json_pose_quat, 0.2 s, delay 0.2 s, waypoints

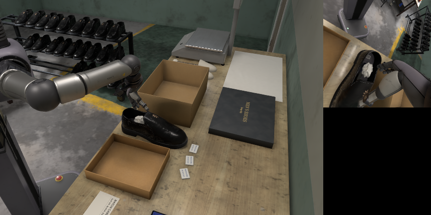R 483 -319 133, 34 -40 -85, -14 87 -47, 81, tips 13 -11 103, 18 89 104, 3 90 105, -11 90 102. Camera 211 -1091 750, 34 72 -60, 91 -42 1
{"arm": {"position": [0.483, -0.319, 0.133], "rotation": [0.150, -0.111, 0.956, -0.228], "gripper": 0.081, "thumb": [0.013, -0.011, 0.103], "index": [0.018, 0.089, 0.104], "middle": [0.003, 0.090, 0.105], "ring": [-0.011, 0.090, 0.102]}}

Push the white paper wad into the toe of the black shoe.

{"arm": {"position": [0.488, -0.326, 0.139], "rotation": [0.129, -0.281, 0.912, -0.269], "thumb": [0.013, -0.012, 0.103], "middle": [0.003, 0.089, 0.105]}}
